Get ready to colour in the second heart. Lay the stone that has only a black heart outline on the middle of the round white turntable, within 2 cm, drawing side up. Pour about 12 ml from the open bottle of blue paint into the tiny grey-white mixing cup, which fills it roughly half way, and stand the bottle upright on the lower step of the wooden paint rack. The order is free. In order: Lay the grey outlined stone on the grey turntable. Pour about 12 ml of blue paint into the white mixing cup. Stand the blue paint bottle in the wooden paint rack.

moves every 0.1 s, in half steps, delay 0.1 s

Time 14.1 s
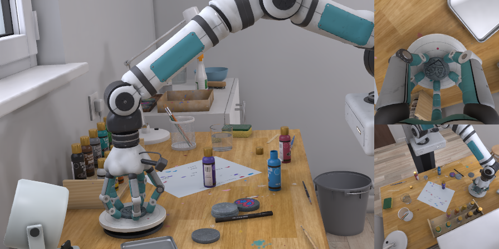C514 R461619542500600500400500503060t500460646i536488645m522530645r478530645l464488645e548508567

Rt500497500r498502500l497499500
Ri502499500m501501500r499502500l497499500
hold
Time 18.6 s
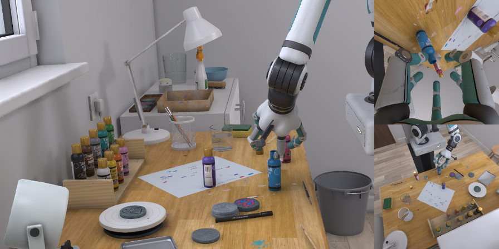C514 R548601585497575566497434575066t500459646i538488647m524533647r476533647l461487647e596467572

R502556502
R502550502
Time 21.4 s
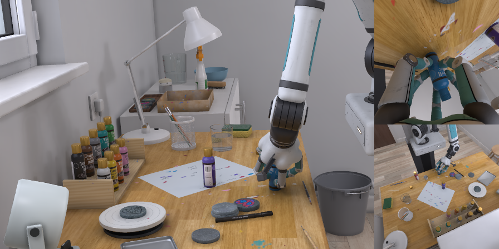C514 R548617585497576565497435576035t500473646i521493646m515519646r484520646l478493646e583475564

R502488502
R502476502
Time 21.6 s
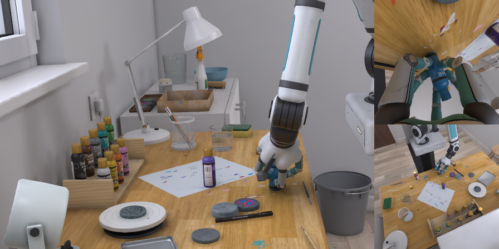C514 R548617585497576565497435576035t500473646i521493646m515519646r485520646l478493646e583475564

R502470502
R500470500
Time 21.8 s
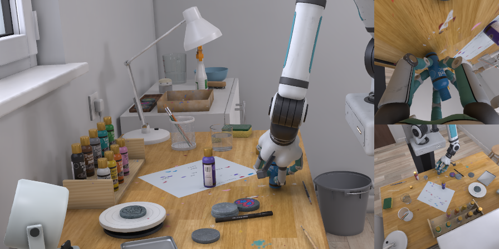C514 R548614585497576565497435576035t500473646i521493646m515519646r485520646l478493646e586473566

R500482500
hold
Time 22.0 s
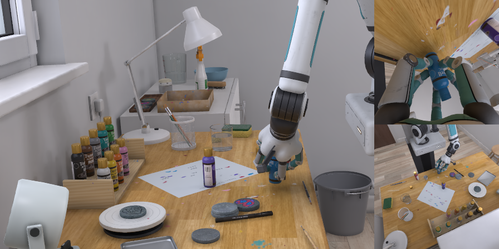C514 R548611585497576565497435576035t500473646i521493646m515519646r485520646l478493646e588472567

R502498502
hold
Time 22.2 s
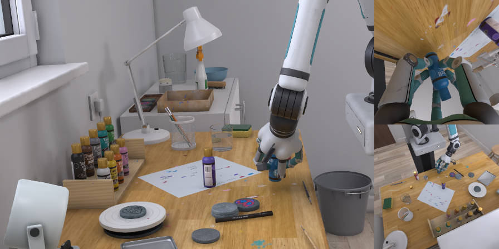C514 R548611585497576565497435576035t500473646i521493646m515519646r485520646l478493646e588472567

R502494502
R502474510490500500500m494496498l508502497
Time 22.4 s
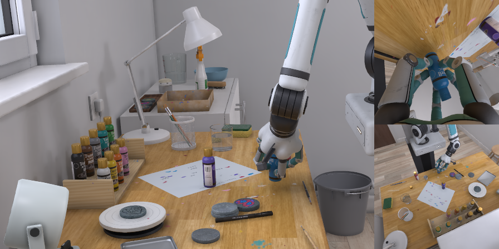C514 R548611585497576565497435576035t500473646i521493646m515519646r485520646l478493646e588472567

R503452518480500499500
R507442528470500499500
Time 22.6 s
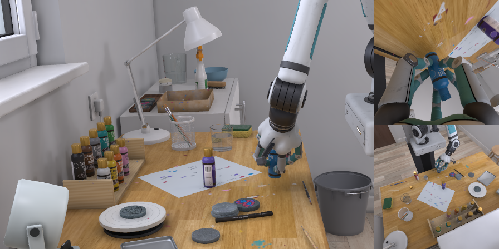C514 R549606587497580560497440580035t500473646i521493646m515519646r484520646l478492647e595467574

R507440532464500498500
R510452536460500498500
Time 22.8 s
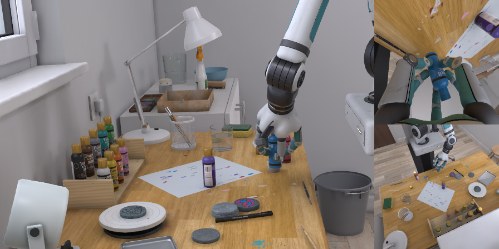C514 R549600590498588548496452588035t500473646i521493646m515519646r484520646l478492647e607463582

R510470540458500498500
R508486540456500498500
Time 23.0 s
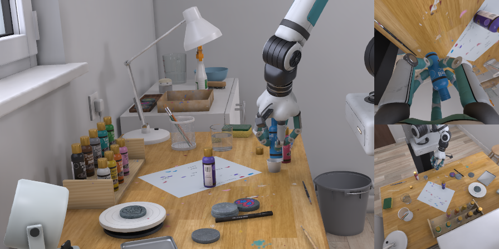C514 R551597594499594533496467594035t500473646i520493646m515519646r484520646l478492647e618461587

R506494538458500498500m495494497l508503496
R506498538460500498500
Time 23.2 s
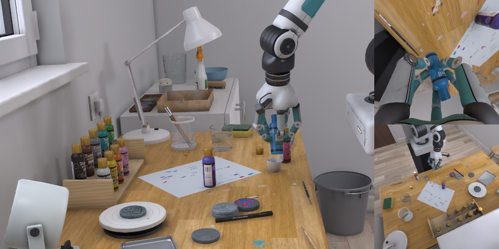C514 R551596597499599516496483599035t500473646i520493646m515519646r484520646l478492647e622461589

R508500538458500498500
R508504538458498498500
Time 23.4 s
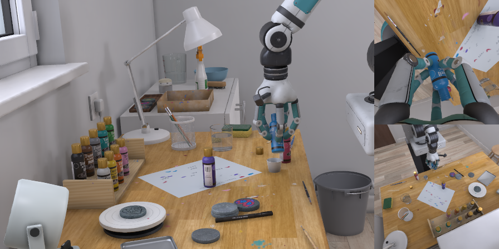C514 R552596601500600500497500600035t500473646i521493646m515519646r484520646l478492647e623461589

R508512538458498498500
R506524536460498500500
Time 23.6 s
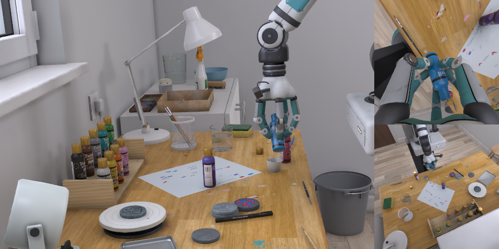C514 R553597604501599484496516599035t500473646i521493646m515519646r484520646l478492647e618461591

R504540534464500500500
R505550528470500499500
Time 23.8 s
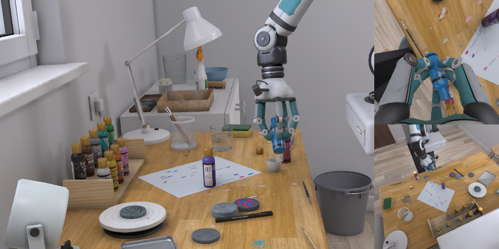C514 R553602608500595470497530595035t500473646i521493646m515519646r484520646l478492647e609463596

R505552524474498499500
R505542518478498499500
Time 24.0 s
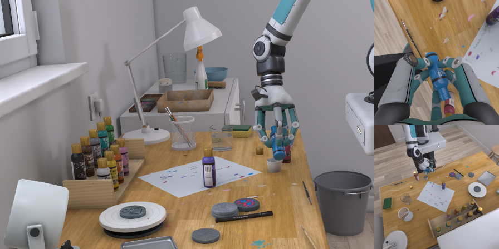C514 R554607610501592460496540592035t500473646i521493646m515519646r484520646l478492647e601466604

R502518508478500499500
R502496502478500499500
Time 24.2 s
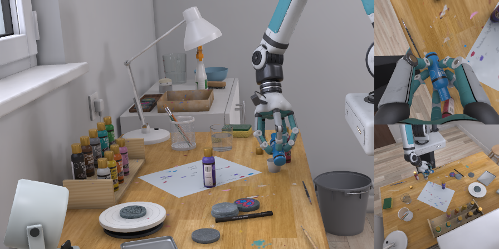C514 R554610611501588452496548588035t500473646i521493646m515519646r484520646l478492647e596468609

R502490502478500499500
R502490500478500499500
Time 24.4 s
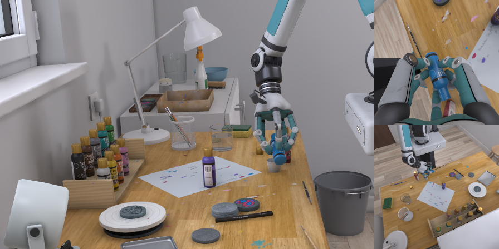C514 R554609611502584445497555583035t500473646i521493646m515519646r484520646l478492647e594470612

R502492500480500499500
R502492500482500501500
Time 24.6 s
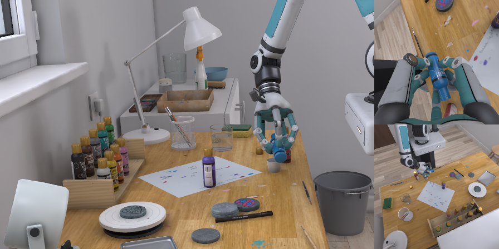C514 R554608611502579439497561579035t500473646i521493646m515519646r484520646l478492647e593471615

R502494500484500501500
R502496500488500499500
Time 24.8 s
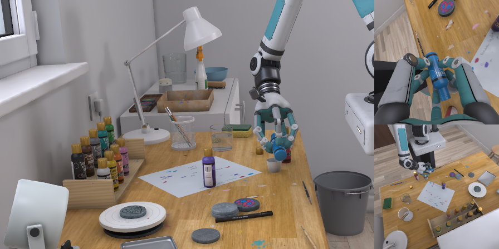C514 R554607610502575434497566575035t500473646i521493646m515519646r484520646l478492647e592473617

R502498500
hold
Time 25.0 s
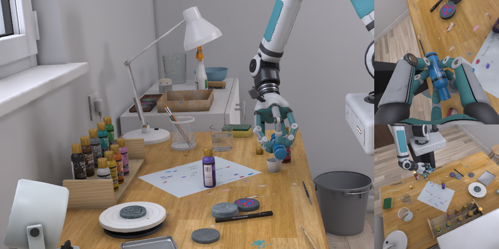C514 R554607610502573432497568573035t500473646i521493646m515519646r484520646l478492647e591473619

hold
R502498500
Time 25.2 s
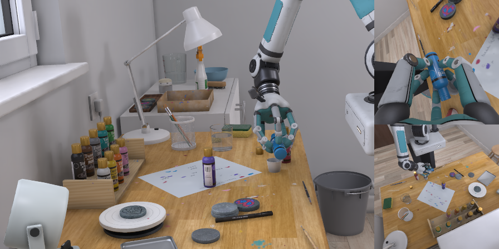C514 R554607610502573432497568573035t500473646i521493646m515519646r484520646l478492647e591473619

hold
R502498498
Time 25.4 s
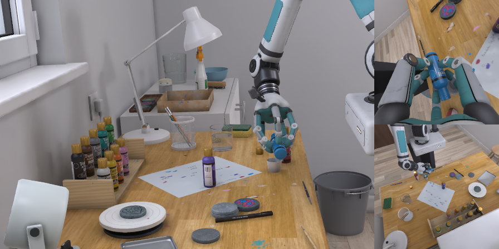C514 R554607610502573432497568573035t500473646i521493646m515519646r484520646l478492647e591473619

hold
hold
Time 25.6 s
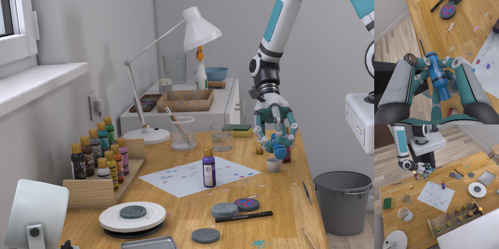C514 R554607610502573432497568573035t500473646i521493646m515519646r484520646l478492647e591473618

hold
hold
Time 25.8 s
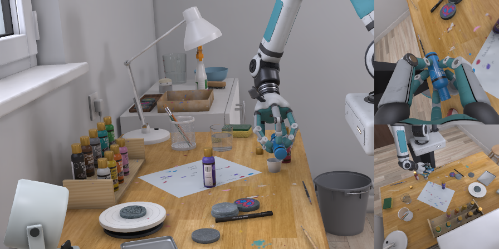C514 R554607610502573432497568573035t500473646i521493646m515519646r484520646l478492647e591473618

hold
hold
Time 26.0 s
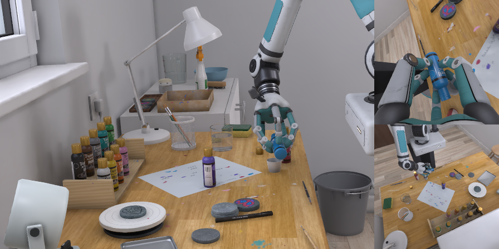C514 R554607610502573432497568573035t500473646i521493646m515519646r484520646l478492647e591473618

hold
R502504496492500500500
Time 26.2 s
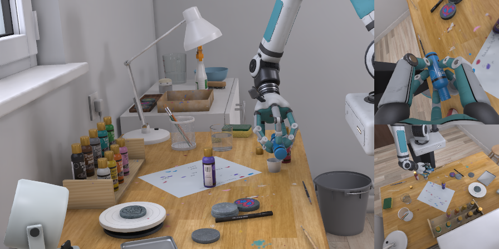C514 R554607610502573432497568573035t500473646i521493646m515519646r484520646l478492647e591473618

R502506492486498499500
R500502494482498499500
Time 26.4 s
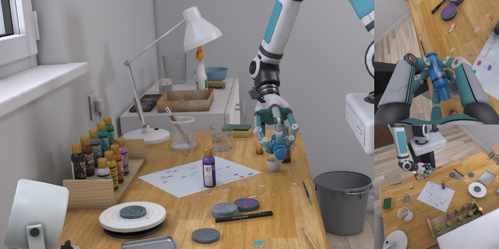C514 R554608609503570428497572570035t500473646i521493646m515519646r484520646l478492647e589475621

R500494500478500499500
R502492502480500499500
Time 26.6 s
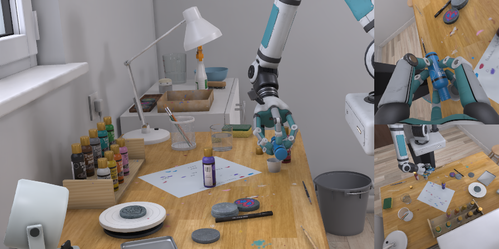C514 R554607609504564423497577563035t500473646i521493646m515519646r484520646l478492647e587478624

R502494502484500499500
R502494502488500501500
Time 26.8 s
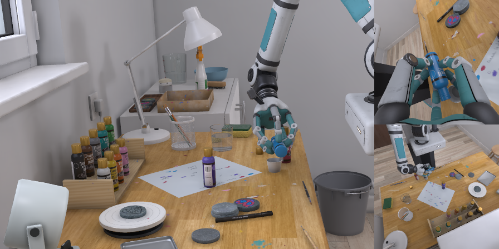C514 R554606609504559419497581559035t500473646i521493646m515519646r484520646l478492647e585480627

R502496502492500500500
R502498500
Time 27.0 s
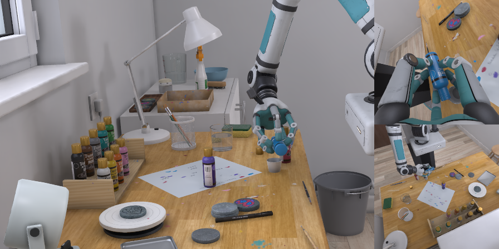C514 R554606609504556417497583556035t500473646i521493646m515519646r484520646l478492647e585481628

R502498500498500500500
hold
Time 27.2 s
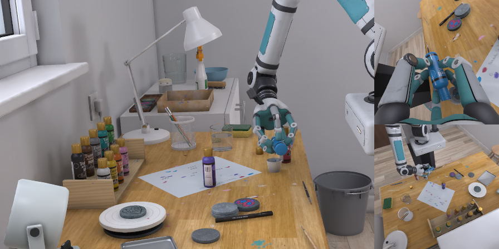C514 R554606609504555417497583555035t500473646i521493646m515519646r484520646l478492647e585481628

hold
hold
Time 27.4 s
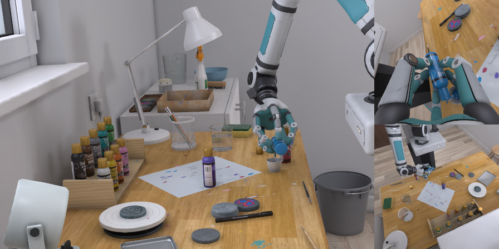C514 R554606609504555417497583555035t500473646i521493646m515519646r484520646l478492647e585481628

hold
hold
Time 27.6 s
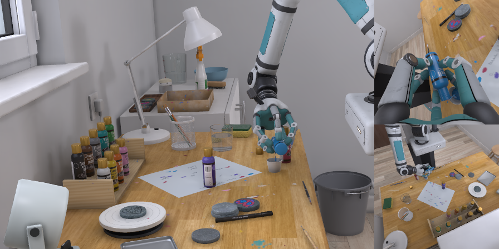C514 R554606609504555417497583555035t500473646i521493646m515519646r484520646l478492647e585481628

hold
hold
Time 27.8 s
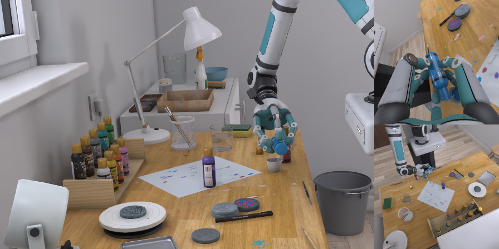C514 R554606609504555417497583555035t500473646i521493646m515519646r484520646l478492647e585481628

hold
R500498500498500500500
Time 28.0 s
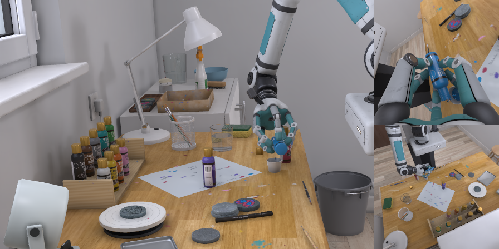C514 R554606609504555417497583555035t500473646i521493646m515519646r484520646l478492647e585481628

R500496500496500500500
R502498500496500500500
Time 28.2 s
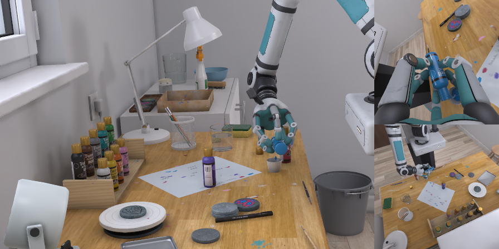C514 R554606609504554416497584554035t500473646i521493646m515519646r484520646l478492647e584481629

hold
hold
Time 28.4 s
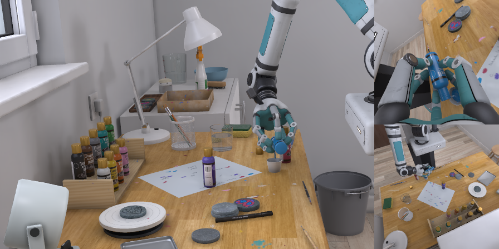C514 R554606609504553415497585553035t500473646i521493646m515519646r484520646l478492647e584482629

hold
hold
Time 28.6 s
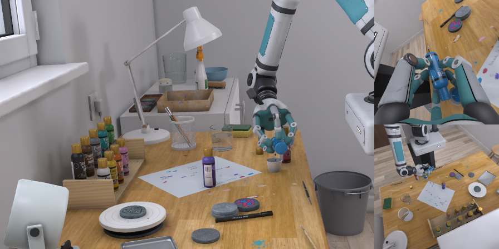C514 R554606609504553415497585553035t500473646i521493646m515519646r484520646l478492647e584482629

hold
hold
